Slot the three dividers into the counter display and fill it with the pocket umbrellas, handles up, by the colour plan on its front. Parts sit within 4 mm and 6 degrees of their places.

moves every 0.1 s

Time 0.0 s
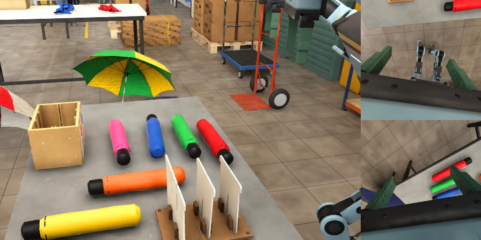C524 R569553530499600500491500400110e600521597 L562549442500600499509501600110e582518372

hold
R500497500e493508500 L500497500e495504501
R501490499e482517498 L501490500e488508503
R501482499e477517494 L501482500e485505506
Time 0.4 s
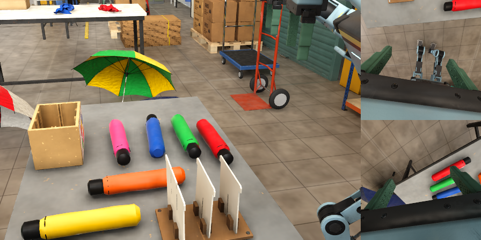C524 R570550530499600500491500400110e596524597 L562545442500600499509500600110e579520373

R500476499e480509491 L500475500500500501500e486500508
R500474500500500501500e491494493 L500474500e490494508
R501477500e499484497 L501477500e496488505
R501479500e502480499 L501480500e501483502
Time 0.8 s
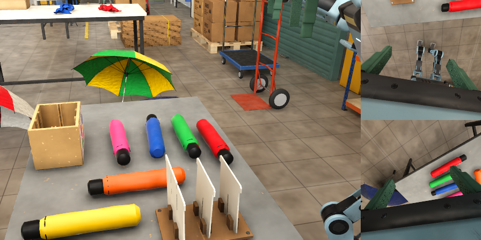C524 R570539530498600500491499400110e592523594 L563534442499600500509500600110e575517376

R499484500500500499500e503481499 L499484500e502482500
R498492500e503486501 L498491500500500499500e502486499
R498499500500500499500 L498499500
hold
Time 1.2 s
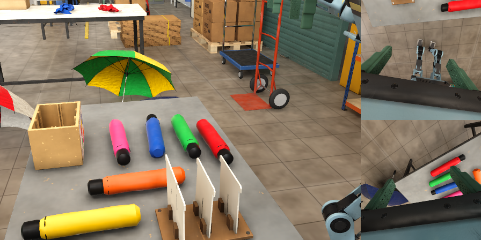C524 R569536530500600500491500400110e593517594 L562532442500600499509500600110e576512375

hold
R501498500 L501498500500500500500
hold
B502500502
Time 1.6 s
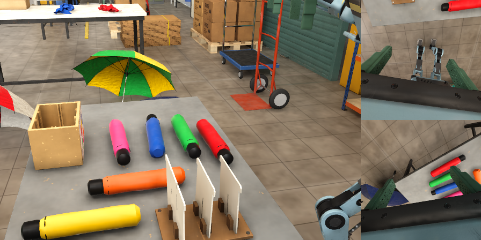C524 R569536530500600500491500400110e593517594 L562531442501600499509501600110e576512375

B508499511
B517499524
B527499538
B536499549
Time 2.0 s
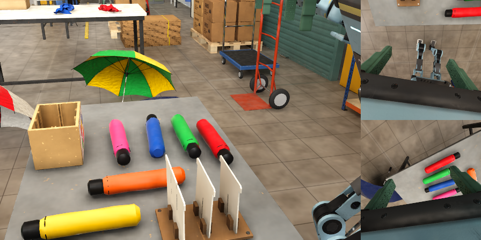C524 R557535523499600500500500400110e578517590 L557531434500600499500501600110e576512370

B544499558
B549499565
B552500571
B553500573
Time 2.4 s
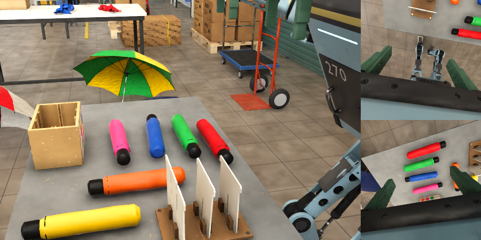C524 R527536502500600499520500402110e537517572 L546531415501600500480501598110e578512357

B554500574
B553500572
B549499567
B543499559
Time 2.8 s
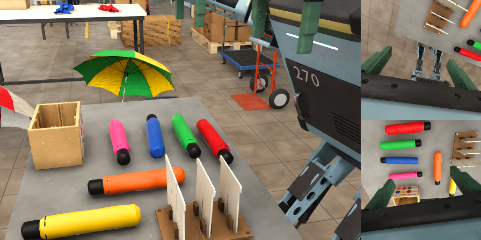C524 R503536473500600500540500408110e497517544 L539532392501600500460500591110e583512342

B536499550
B528499539
B520499527
B510500514
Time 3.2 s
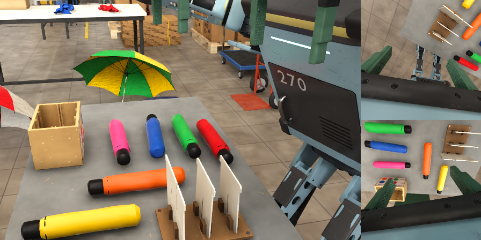C524 R493536457500600500550500413110e477517524 L538532381501600500450500587110e588512335

hold
hold
hold
hold
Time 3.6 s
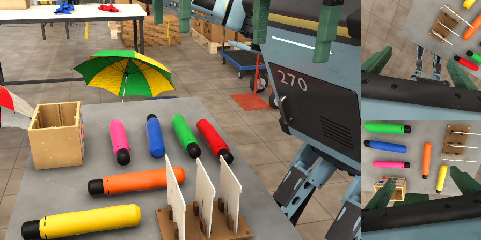C524 R494535458500600499550500413110e476517523 L539531381501600500450500587110e589512334

hold
hold
hold
hold
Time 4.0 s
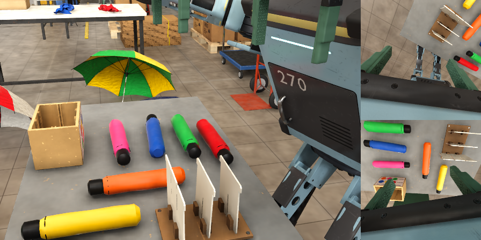C524 R494535457500600499550500413110e476517523 L539531381501600500450501586110e588512334

hold
R500500499500501500460
R500500498500503500460
R500500496500507500460e503491501
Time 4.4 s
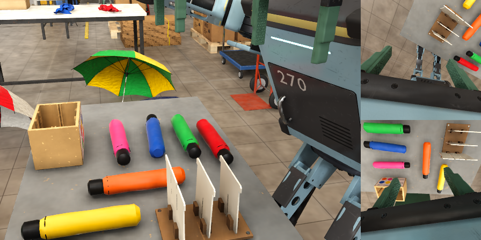C524 R494536457500600499547500412080e476517522 L539531381501600500450501586110e588512334

R501500492500512500460e506483501
R501500487500516500460e509476499
R501500483500518500473e510475496
R501499482500519500500e509479491
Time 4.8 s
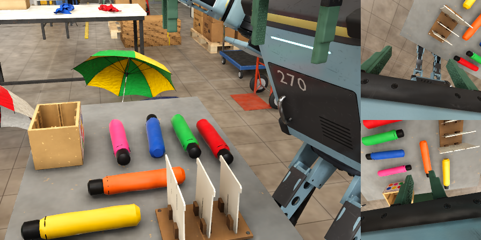C524 R494535451500600500524500403032e479507522 L539531381501600500450501586110e588512334

R501500482500519500500e505488487
R501501481500519500500e503492484
R501502480500518500500e503493483
R501506480500518500500e503495484
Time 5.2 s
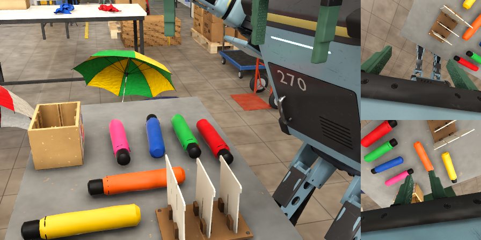C524 R494536442500600500496500400032e481503515 L539531381501600500450501586110e588512334

R501514481500519500500
R501522481500519500500
R501527481500519500500
R501529481500518500500
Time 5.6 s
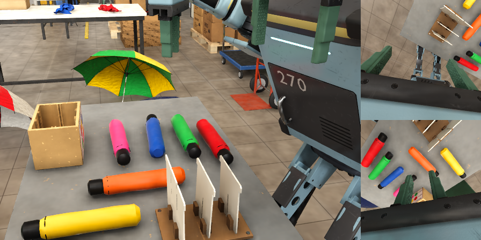C524 R495546434501600501467501406032e481504508 L539531381501600500450501586110e588512334

R502529481500518500500
R502530481500519500500
R502530481500519500500
R501530481500518501500
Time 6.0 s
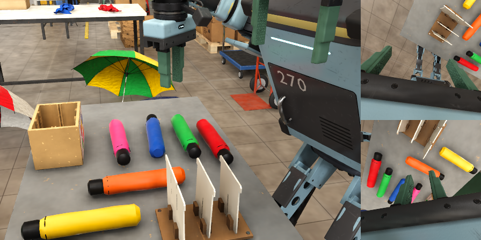C524 R496559425501600501441502419032e480508500 L539531381501600500450501586110e588512334

R501530481500518500500
R501530481499518500500
R502530481499519500500
R502529481500519500500
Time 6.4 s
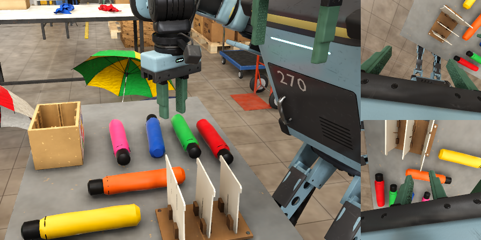C524 R496573416502600501421502439032e480513492 L539531381501600500450501586110e588512334

R501529481500518500500
R501530481500518501500
R502530482500518500500
R501529484500518500500
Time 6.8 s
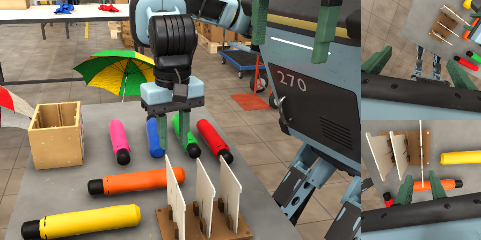C524 R497586408502600501407502464032e482519483 L539531381501600500450501586110e588512334

R500528489500515500500
R501526493499511500500
R501519496499507500500
R500512499
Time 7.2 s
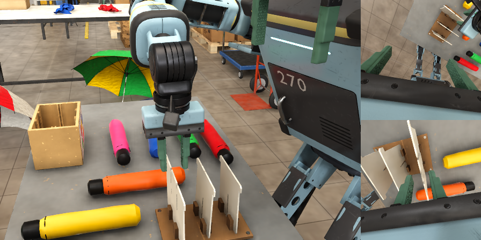C524 R497596405502600500402502478032e482525479 L539531381501600500450501586110e588512334

hold
R500501500
hold
hold
R500504500
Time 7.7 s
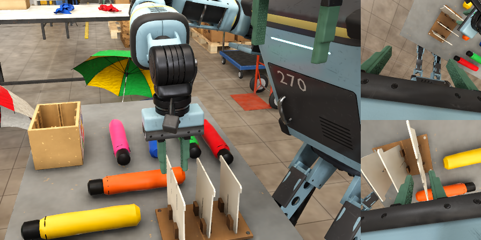C524 R497596405502600500402502478032e482525479 L539531381501600500450501586110e588512334

R500510500
R501517500
R501521500e501507495
R500517500e501505496
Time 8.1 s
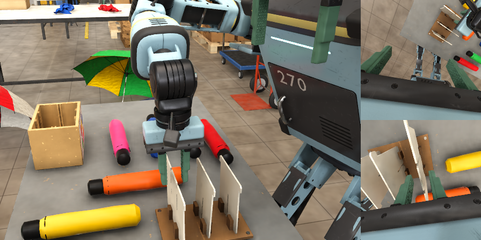C524 R497604405502600500402502478032e482528477 L539531381501600500450500586110e588512334

R500511500500500500468
R500506500
R500502500
hold
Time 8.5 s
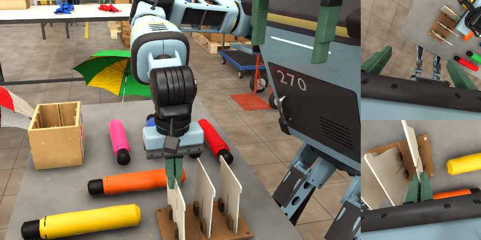C524 R497606405502600500402502478002e482530477 L539531381501600500450501586110e588512334

hold
R500501500
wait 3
R500494500
R500484500
R499469500
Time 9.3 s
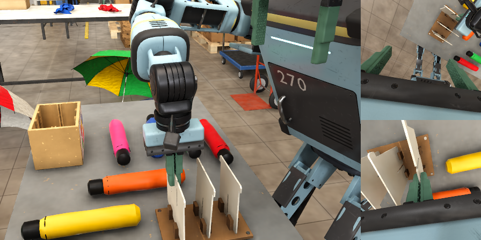C524 R497603405502600500402502478002e482528477 L539531381501600500450501586110e588512334

R499458501
R495451505
R488451510
R480456518
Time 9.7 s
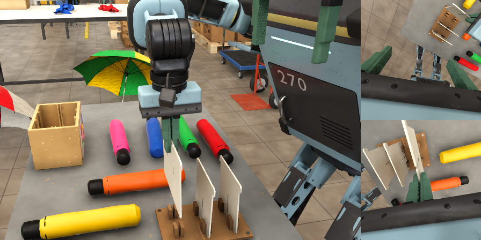C524 R495583407502600500403502478002e482518482 L539531381501600500450500586110e588512334

R472465526
R466478532e492490533
R463489535e492494536
R461496537500500501500
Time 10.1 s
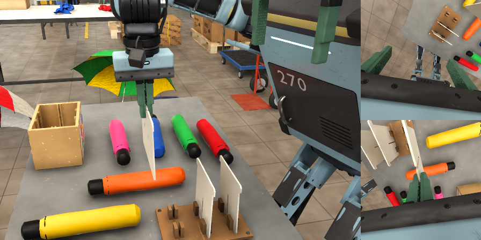C524 R481572421502600500403502478002e479514497 L539532381501600500450500587110e588512334

R461499537
R461500537
R461500537
R461500537
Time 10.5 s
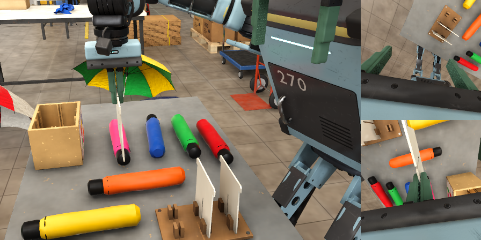C524 R464572437502600499403501478002e476516513 L539531381501600500450500586110e588512334

R461500537
R461500537501500501500e500504524
R461500537e501503522
R461499537e501503519
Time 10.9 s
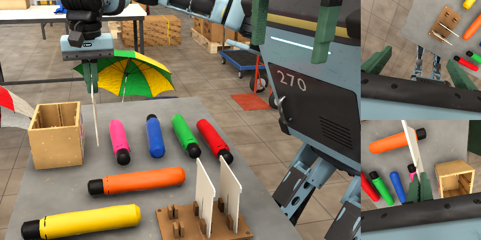C524 R446572453501600500403501478002e475519524 L539531381501600500450500586110e588512334

R462500537
R461500537
R461500537500500501500
R461500536
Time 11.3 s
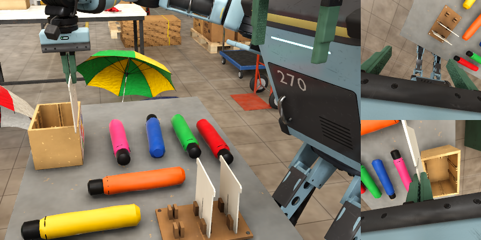C524 R429572470501600500403501478002e476521530 L539531381501600500450500586110e588512334

R462500536
R466500532
R471499528
R479501519
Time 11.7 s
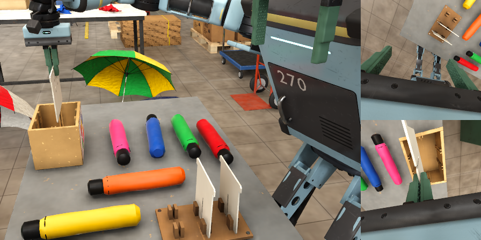C524 R414572484501600499403501478002e475524530 L539531381501600500450501586110e588512334

R488503511
R495503505
R498501502500501501500
R500500500
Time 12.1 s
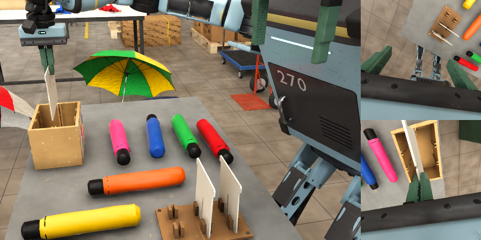C524 R411573487500600500402500478002e475525530 L539531381501600500450501586110e588512334

hold
hold
R500502499
R501505499
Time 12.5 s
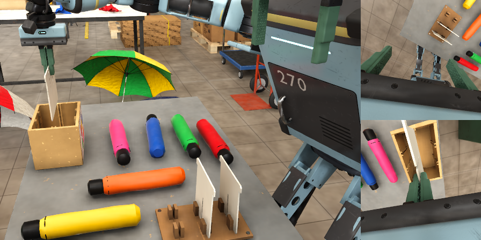C524 R411573487500600500402500478002e475525530 L539531381501600500450501586110e588512334

R501507499
R501507500
R501508500499499500500e500499502
R500510500
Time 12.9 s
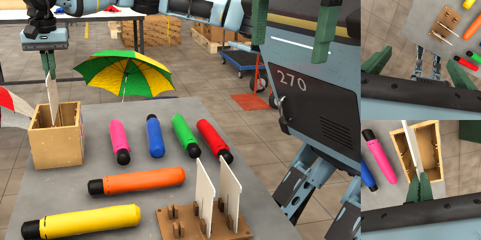C524 R411577487500600499402500478002e475526531 L539531381501600500450501586110e588512334

R500511499
R500515500
R500519499
R500525500
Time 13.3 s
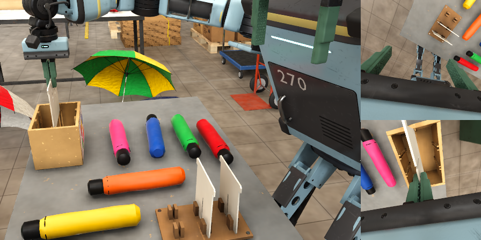C524 R411583487500600499403499478002e474528531 L539531381501600500450501587110e589512334

R500531500
R500534500
R500532499
R500529499
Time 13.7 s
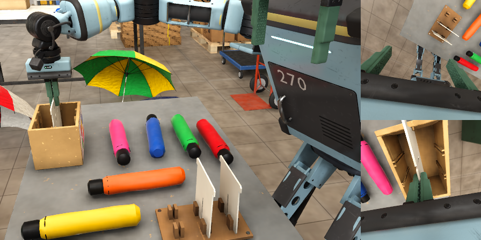C524 R411597487500600499402499478002e474534531 L539531381501600500450501586110e589512334

R500522499
R500514500
R500508500
R500505499
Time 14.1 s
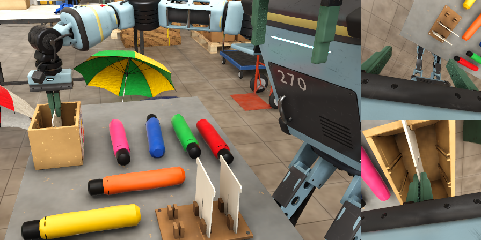C524 R411604487500600499402499478002e473538531 L539531381501600500450501586110e589512334

hold
hold
hold
R500500500500500500514
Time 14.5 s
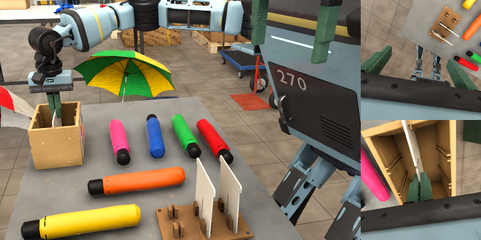C524 R411605487500600499402500478004e473538531 L539531381501600500450501586110e589512334

hold
hold
hold
R500497500
R500490500
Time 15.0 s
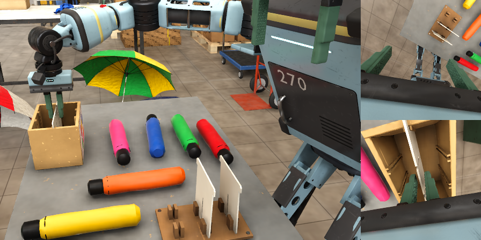C524 R411604487500600499402500478016e473538531 L539531381501600500450501586110e589512334

R501481499
R502474499
R507477496
R515488490
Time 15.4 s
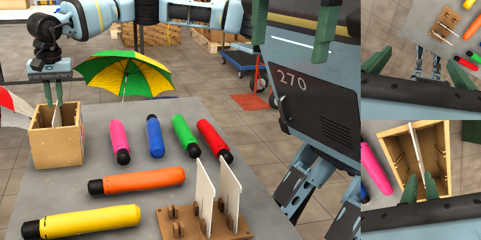C524 R413595486500600499402499478016e474534532 L539531381501600500450500586110e589512334

R524496482500500500516e502490506
R533499475e502492506
R540499471e501494504
R543499470
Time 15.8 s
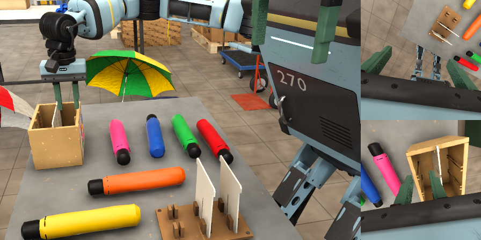C524 R426594476499600499402499478032e475530535 L539531381501600500450500586110e588512334

R544500469
R543500468
R543501468
R543500469e497494486
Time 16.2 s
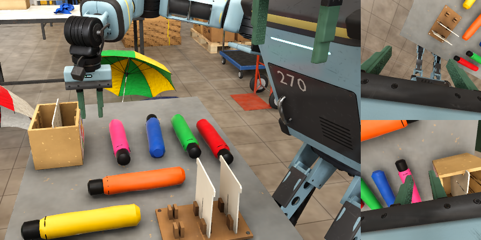C524 R445594462499600499402499478032e474529533 L539531381501600500450501586110e588512334

R544500469e498493483
R543500469e498494480
R543501469500500500500e499494476
R543500469
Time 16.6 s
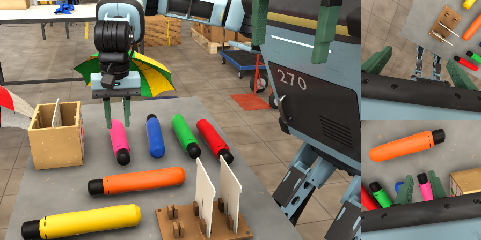C524 R464594448499600500402498478032e474526523 L539532381501600500450501586110e588512334

R544500469
R543499469
R543501469
R543500469e504495463
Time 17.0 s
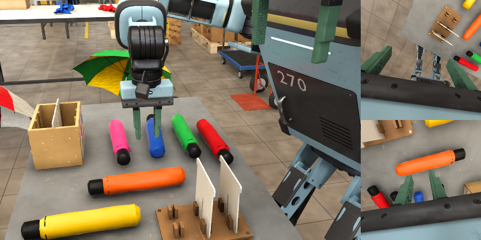C524 R483594435498600500402498478032e474524509 L539531381501600500450501586110e588512334

R544500469e507494460
R543500469e509496459
R541501471e511497460
R538499472499500501500e512496464
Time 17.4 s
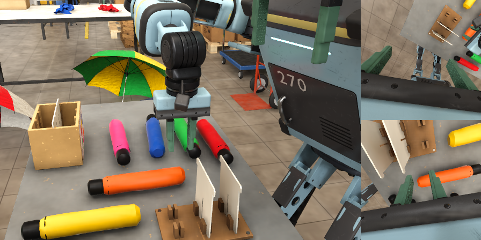C524 R502594421498600500402498478032e478522491 L539531381501600500450501586110e588512334

R530500479
R520500486
R511503492
R504507497
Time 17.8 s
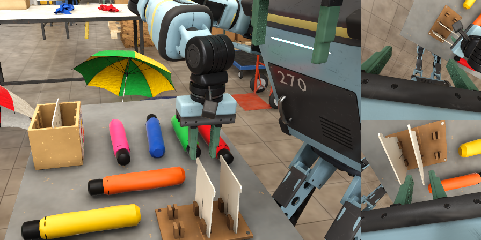C524 R512595414498600500402497478032e481522482 L539531381501600500450501586110e588512334

R501508499
R500504500
hold
hold
